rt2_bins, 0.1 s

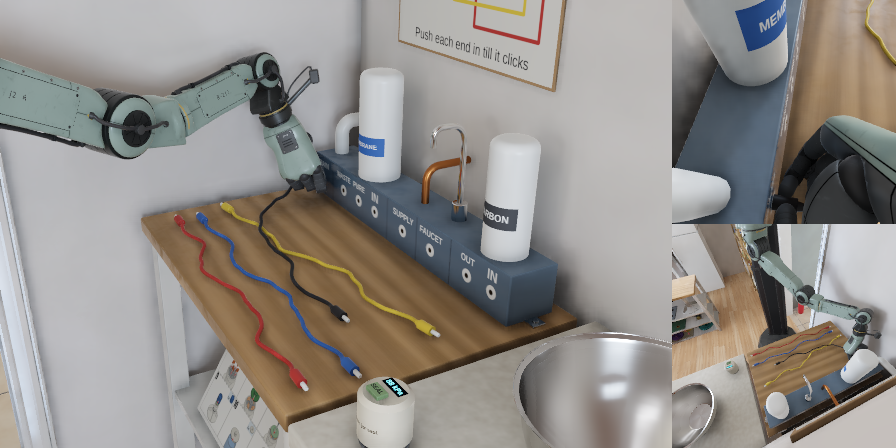R 635 584 895, 31 59 -74, 22 -81 -55, 1, tips 19 40 129, 24 66 133, 8 55 76, -14 52 68. Base. Camera 568 -889 1465, 6 91 -41, 100 -7 0

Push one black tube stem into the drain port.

0 127 128 128 128 128 128 255 126 120 132 126 136 135 128 128 128 128 128 128 128 128 128
